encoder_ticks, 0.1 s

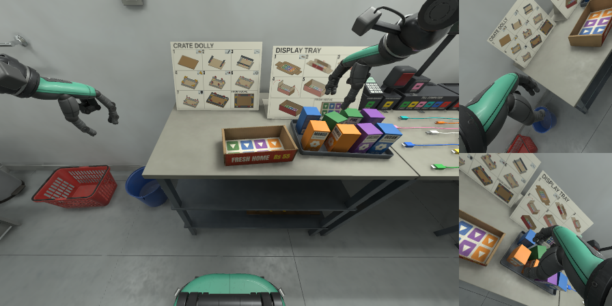R joints 76 61 -40 105 64 -90 32, 559 -301 230, 0 0 -100, 100 0 0, 64, tips 15 8 125, 24 86 126, 6 87 125, -10 40 67, -21 39 59. L joints 109 88 -87 113 96 -64 -1, 488 341 187, 0 0 -100, -90 44 0, 42, tips 15 -19 124, 24 -75 125, 7 -75 125, -10 -40 66, -21 -39 59. Torso joints 210. Base. Head 0 38. Camera 158 0 438, 67 0 -74, 0 -100 0
2909,2740,1590,3244,2774,1025,2416,64,15,8,125,24,86,126,6,87,125,-10,40,67,-21,39,59,3292,3045,1056,3328,3138,1315,2041,42,15,-19,124,24,-75,125,7,-75,125,-10,-40,66,-21,-39,59,210,0,0,2048,2049,2481

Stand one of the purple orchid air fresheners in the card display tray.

2912,2737,1589,3249,2771,1020,2421,64,15,8,125,24,86,125,6,87,125,-10,40,67,-21,39,59,3291,3052,1055,3328,3142,1317,2035,42,15,-18,124,24,-75,125,7,-75,125,-10,-40,66,-21,-39,59,210,15,-41,2048,2049,2481
